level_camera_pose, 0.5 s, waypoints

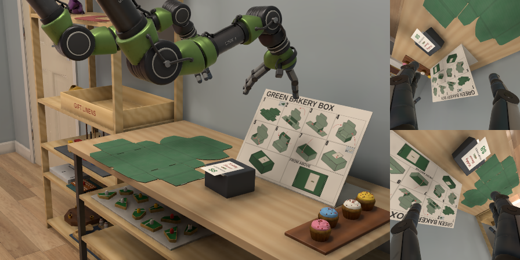R 227 295 1416, -10 90 42, -99 -12 1, 126, tips 0 -75 146, 12 74 147, -12 74 147. L 40 294 1645, 39 90 -18, 18 12 98, 126, tips 0 75 145, 12 -74 147, -12 -74 147. Base. Camera 614, 0 28 96, 100 -1 0
R557574604490590542401488501126t500500500i500500500m500500500 L510573661539590482518512598126t500500500i500500500m500500500 B500500500

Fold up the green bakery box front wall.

R556573604490590543401488502126 L509573662539590481518512598126 B471583503
